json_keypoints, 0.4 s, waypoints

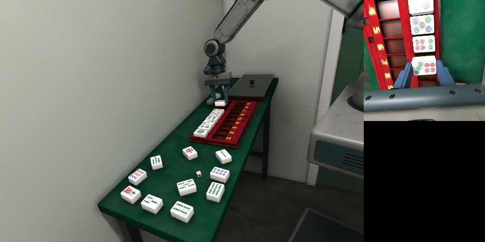R 593 -25 60, -12 9 -99, 95 29 -9, 45. Camera 52 693 421, 68 -59 -44, -70 -70 -14
{"arm": {"points": [608.0, -35.8, 178.4, 562.5, -34.7, 62.7, 624.3, -15.8, 56.8]}}

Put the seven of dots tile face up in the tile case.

{"arm": {"points": [608.0, -35.0, 170.1, 566.7, -32.8, 54.0, 620.2, -16.4, 48.9]}}
